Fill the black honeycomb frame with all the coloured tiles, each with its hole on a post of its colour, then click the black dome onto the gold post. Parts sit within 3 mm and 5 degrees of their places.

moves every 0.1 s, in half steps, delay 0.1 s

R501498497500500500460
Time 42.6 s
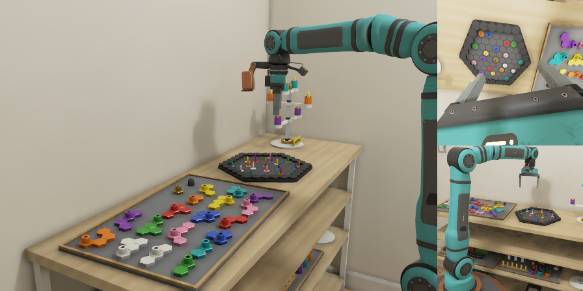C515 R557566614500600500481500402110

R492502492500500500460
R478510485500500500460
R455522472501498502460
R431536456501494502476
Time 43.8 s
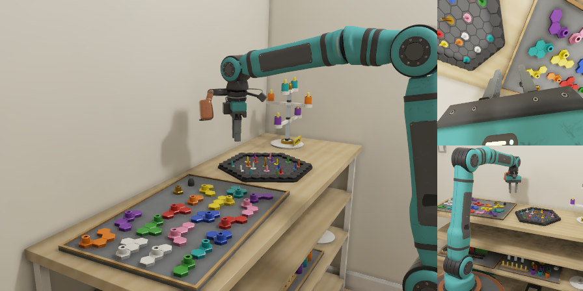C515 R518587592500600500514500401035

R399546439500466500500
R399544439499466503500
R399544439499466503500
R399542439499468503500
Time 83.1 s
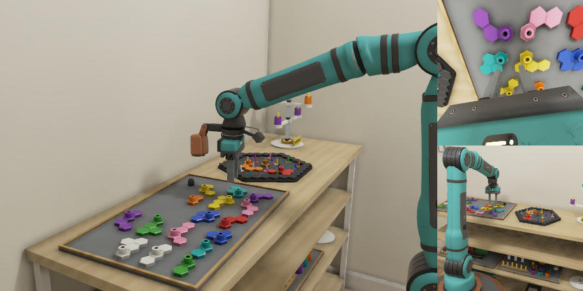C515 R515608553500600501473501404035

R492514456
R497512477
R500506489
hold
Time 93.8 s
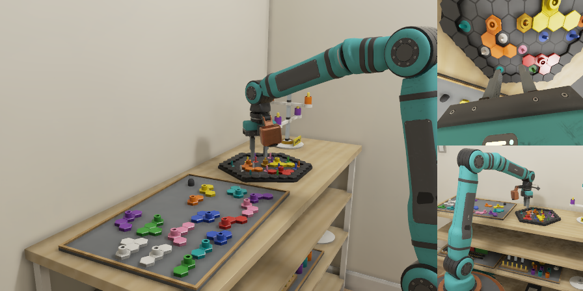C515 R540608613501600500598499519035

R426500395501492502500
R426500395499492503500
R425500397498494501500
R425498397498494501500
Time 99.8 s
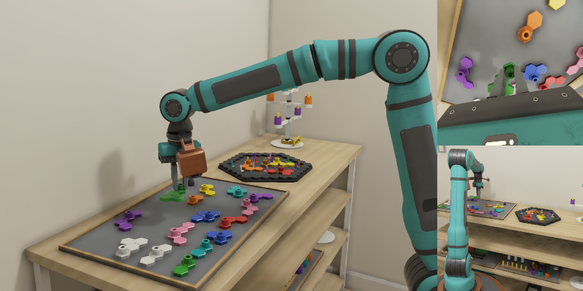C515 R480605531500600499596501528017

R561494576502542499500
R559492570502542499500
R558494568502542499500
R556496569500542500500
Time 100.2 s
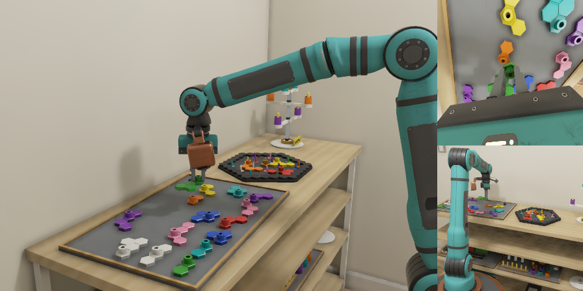C515 R492604546500600499600500500017

R556494569500542500500
R556494569500542500500
R556496567502542499500
R556496567502542499500
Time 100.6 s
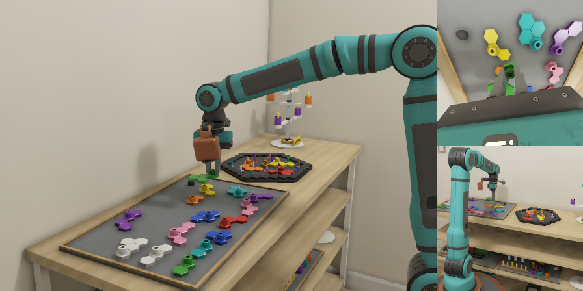C515 R502603559500600499596500472017

R556496567502542499500
R556496567500542500500
R556496567500542500500
R556496569502540499500
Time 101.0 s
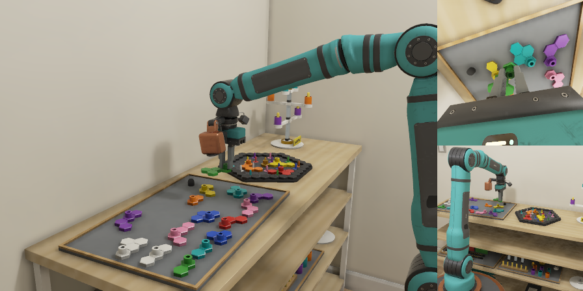C515 R513603573500600499584500447017

R556496569502540499500
R556498567502542499500
R556498567500542500500
R556498567500542500500
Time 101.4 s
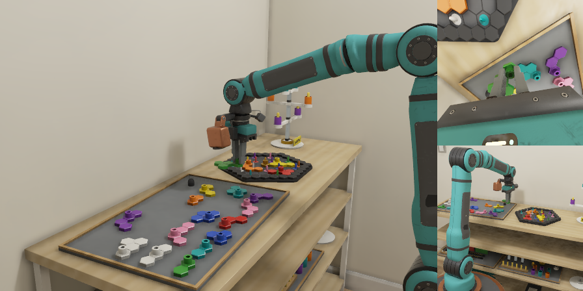C515 R523603586500600499567500425017

R556496567502542499500
R556496567502542499500
R556498567502542499500
R556498567500540500500
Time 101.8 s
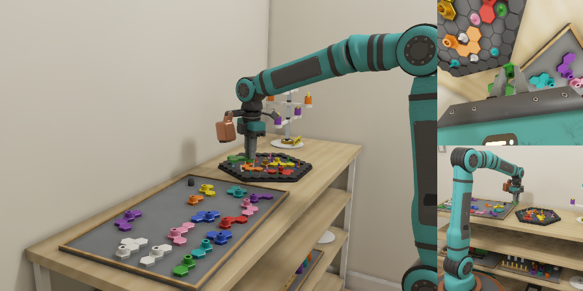C515 R534603599500600499543500410017

R556498567502540499500
R557498567502542499500
R557498567502542499500
R558498568500542500500
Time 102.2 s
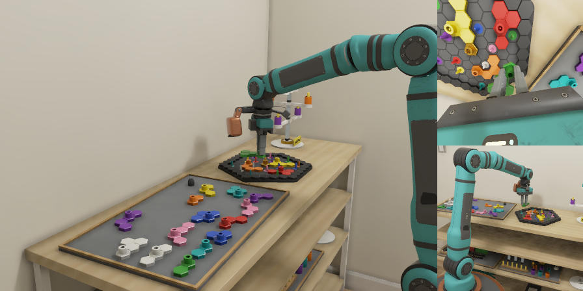C515 R545603612500600500517500401017

R561500576502540499500
R567502584502538499500
R574504590502532499500
R577504593500524500500
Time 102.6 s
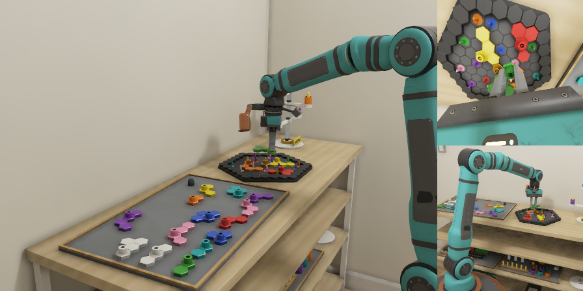C515 R557604628500600500490499400017

R576508594
R571514589502504499500
R557516571
R542516547
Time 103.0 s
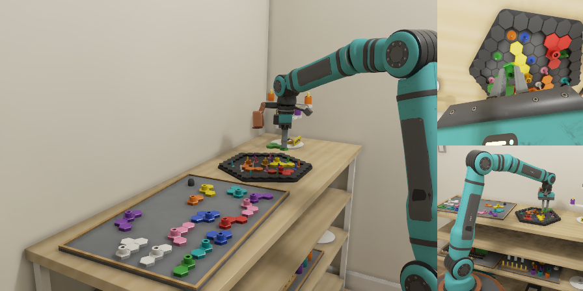C515 R570607645499600499482499402017

R524510525
R512506512
R503502503
hold
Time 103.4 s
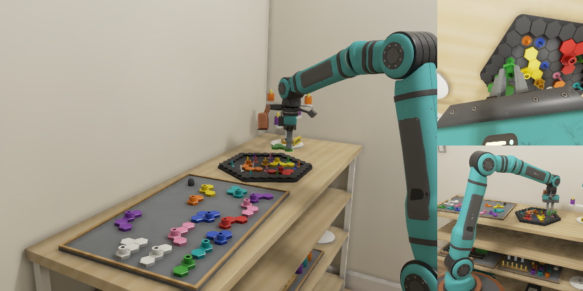C515 R575609651500600500482500402017

hold
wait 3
R501508497
R503518497500502500500
R503528497
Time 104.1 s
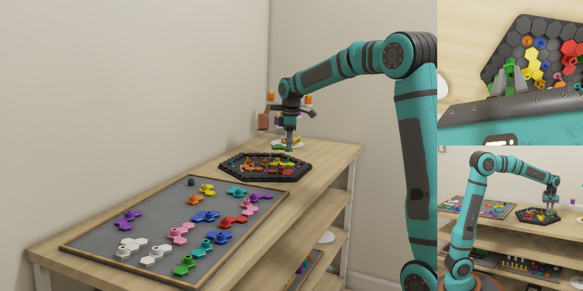C515 R575610650500600500482500402017

R501532497
R501532497
R501528497
R502520499
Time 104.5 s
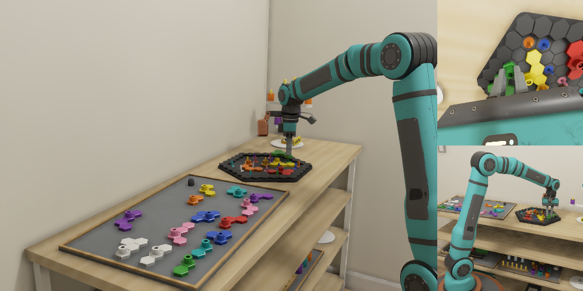C515 R575616650500600500482500402017

R501516497
R501510497
R501506497
R502502499
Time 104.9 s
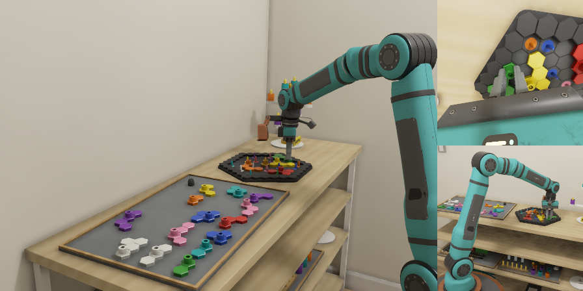C515 R575620650500600500482500402017

hold
hold
R502500499500500500510
R502500499500500500508
hold
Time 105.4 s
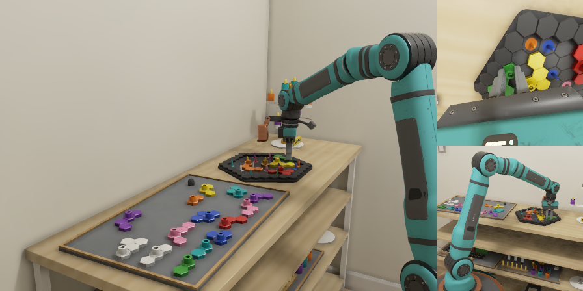C515 R575620650500600500482500402027

hold
R501488497
R501472497
R498458494
